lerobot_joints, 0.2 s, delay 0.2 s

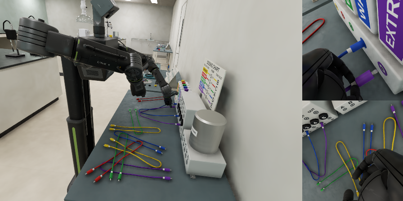R joints 26 110 -33 129 139 -57 73, 328 -254 364, -24 92 -32, 43 -19 -88, 11, tips 14 23 91, 15 56 92, 5 37 62, -8 34 55, -18 33 50. L joints 69 33 -109 78 47 -71 163, 564 238 32, 32 -20 -93, -2 -98 21, 0, tips 15 -30 91, 16 -44 92, 6 -38 53, -9 -36 47, -18 -35 43. Torso joints 872. Base. Camera 405 -978 628, -1 91 -41, 99 6 9
{"right_j1.pos": 26.4, "right_j2.pos": 110.4, "right_j3.pos": -33.4, "right_j4.pos": 129.0, "right_j5.pos": 138.9, "right_j6.pos": -57.3, "right_j7.pos": 73.4, "right_grip.pos": 13, "right_thumb_x.pos": 14.5, "right_thumb_y.pos": 23.1, "right_thumb_z.pos": 90.5, "right_index_x.pos": 14.6, "right_index_y.pos": 56.2, "right_index_z.pos": 91.6, "right_middle_x.pos": 5.1, "right_middle_y.pos": 36.7, "right_middle_z.pos": 62.4, "right_ring_x.pos": -8.2, "right_ring_y.pos": 33.7, "right_ring_z.pos": 55.4, "right_little_x.pos": -18.1, "right_little_y.pos": 33.3, "right_little_z.pos": 49.8, "left_j1.pos": 69.1, "left_j2.pos": 32.5, "left_j3.pos": -109.3, "left_j4.pos": 78.0, "left_j5.pos": 46.9, "left_j6.pos": -71.4, "left_j7.pos": 162.7, "left_grip.pos": 0, "left_thumb_x.pos": 14.7, "left_thumb_y.pos": -29.8, "left_thumb_z.pos": 90.9, "left_index_x.pos": 15.8, "left_index_y.pos": -43.9, "left_index_z.pos": 92.1, "left_middle_x.pos": 5.7, "left_middle_y.pos": -37.6, "left_middle_z.pos": 53.0, "left_ring_x.pos": -8.5, "left_ring_y.pos": -36.0, "left_ring_z.pos": 46.7, "left_little_x.pos": -18.3, "left_little_y.pos": -35.2, "left_little_z.pos": 42.8, "t1.pos": 872.0, "forward.pos": 0.0, "left.pos": 0.0, "turn_left.pos": 0.0}

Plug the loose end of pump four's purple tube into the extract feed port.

{"right_j1.pos": 26.4, "right_j2.pos": 110.4, "right_j3.pos": -33.4, "right_j4.pos": 129.0, "right_j5.pos": 138.9, "right_j6.pos": -57.3, "right_j7.pos": 73.4, "right_grip.pos": 13, "right_thumb_x.pos": 14.9, "right_thumb_y.pos": 22.7, "right_thumb_z.pos": 90.4, "right_index_x.pos": 14.6, "right_index_y.pos": 55.4, "right_index_z.pos": 91.9, "right_middle_x.pos": 4.6, "right_middle_y.pos": 36.9, "right_middle_z.pos": 62.2, "right_ring_x.pos": -8.8, "right_ring_y.pos": 33.8, "right_ring_z.pos": 55.3, "right_little_x.pos": -17.8, "right_little_y.pos": 33.3, "right_little_z.pos": 50.6, "left_j1.pos": 69.0, "left_j2.pos": 32.2, "left_j3.pos": -109.1, "left_j4.pos": 77.2, "left_j5.pos": 46.8, "left_j6.pos": -70.9, "left_j7.pos": 162.6, "left_grip.pos": 0, "left_thumb_x.pos": 14.8, "left_thumb_y.pos": -36.0, "left_thumb_z.pos": 88.4, "left_index_x.pos": 17.0, "left_index_y.pos": -37.7, "left_index_z.pos": 88.6, "left_middle_x.pos": 5.6, "left_middle_y.pos": -37.1, "left_middle_z.pos": 53.5, "left_ring_x.pos": -9.0, "left_ring_y.pos": -35.5, "left_ring_z.pos": 47.0, "left_little_x.pos": -17.9, "left_little_y.pos": -34.4, "left_little_z.pos": 43.0, "t1.pos": 872.0, "forward.pos": -0.1, "left.pos": -0.2, "turn_left.pos": 0.0}
